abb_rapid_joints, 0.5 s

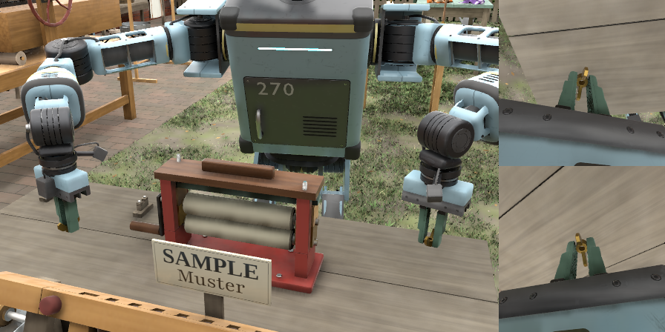R joints 108 59 -94 87 86 -79 -127, 536 -409 75, 1 0 -100, 43 90 0, 16. L joints 122 56 -114 110 -93 71 27, 465 299 74, 0 0 -100, -45 -90 0, 16. Torso joints 418. Base. Camera 1338 129 581, -90 -18 -39, -19 98 -1
T_ROB_R: MoveAbsJ [107.8,59.4,-94.1,86.7,86.3,-78.7,-126.6], vmax, fine, tool0;
T_ROB_R: g_MoveTo 16.1;
T_ROB_L: MoveAbsJ [122.2,56.1,-114.3,109.8,-92.9,71.2,27.0], vmax, fine, tool0;
T_ROB_L: g_MoveTo 16.1;
Set_torso [418.1];
Set_base [0.0,0.0,0.0];

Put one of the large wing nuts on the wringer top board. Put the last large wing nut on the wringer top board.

T_ROB_R: MoveAbsJ [117.4,57.4,-90.3,102.4,90.9,-90.7,-117.5], vmax, fine, tool0;
T_ROB_R: g_MoveTo 0.3;
T_ROB_L: MoveAbsJ [130.4,39.9,-108.5,103.4,-80.6,79.1,42.9], vmax, fine, tool0;
T_ROB_L: g_MoveTo 0.2;
Set_torso [416.8];
Set_base [0.2,-0.1,0.0];
